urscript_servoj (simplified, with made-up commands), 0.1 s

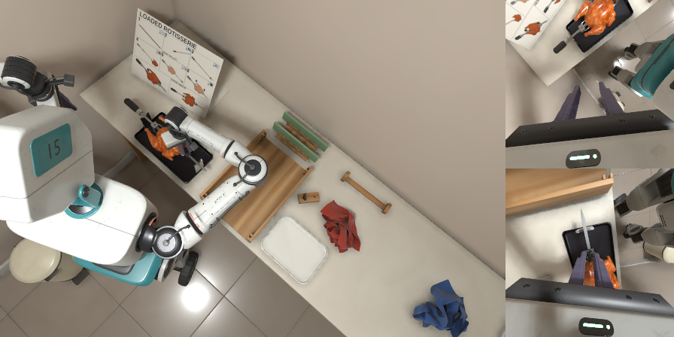R joints 102 34 -99 112 -81 84 -152, 401 -113 129, -1 0 -100, -74 67 1, 18. L joints 129 52 -82 119 -53 108 25, 311 206 348, 9 0 -100, -76 -64 -7, 46. Torso joints 395. Base. Camera 14 -418 1286, 33 3 -94, 32 -94 9
right: servoj([1.7868, 0.5993, -1.7295, 1.9498, -1.4111, 1.4701, -2.6486])
right: rq_move(219)
left: servoj([2.2557, 0.9098, -1.4348, 2.0794, -0.9285, 1.8854, 0.4310])
left: rq_move(163)
set_torso([0.395])
set_base([0.000, 0.000, 0.0000])

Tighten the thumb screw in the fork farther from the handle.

right: servoj([1.7869, 0.5993, -1.7295, 1.9503, -1.4109, 1.4704, -2.6453])
right: rq_move(255)
set_base([0.000, 0.000, 0.0002])
